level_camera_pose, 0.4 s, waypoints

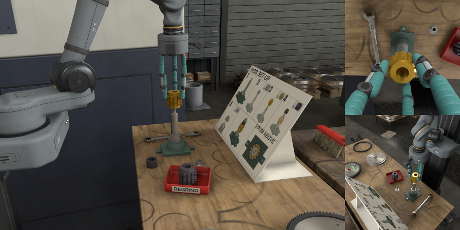R -2 316 1032, 0 100 0, 81 0 -58, 51. Base. Camera 538, -1 36 93, 100 2 0
R499579508500600500581500442051 B500500500

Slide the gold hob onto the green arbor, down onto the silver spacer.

R499589508500600500581500442039
